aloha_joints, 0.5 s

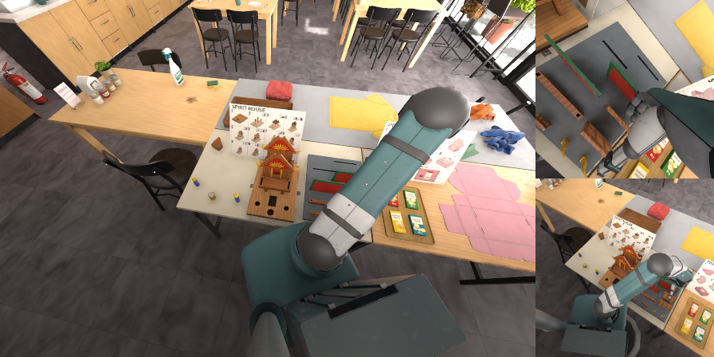R joints 61 41 104 35 -39, 270 -399 141, -56 22 -80, 74 -30 -60, 68, tips 15 -12 123, 22 70 99, 5 72 105. Torso joints 726. Base. Head -17 58. Camera 6 152 864, 51 -15 -85, -29 -96 0
[1.064, 0.708, 1.813, 0.618, -0.681, 0.71, 0.015, -0.012, 0.123, 0.022, 0.070, 0.099, 0.005, 0.072, 0.105, 0.726, 0.000, 0.000, 0.000, -0.296, 1.012]

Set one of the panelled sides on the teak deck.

[1.086, 0.720, 1.802, 0.618, -0.703, 0.69, 0.015, -0.007, 0.124, 0.022, 0.070, 0.099, 0.005, 0.072, 0.105, 0.726, 0.000, 0.000, 0.000, -0.297, 1.012]
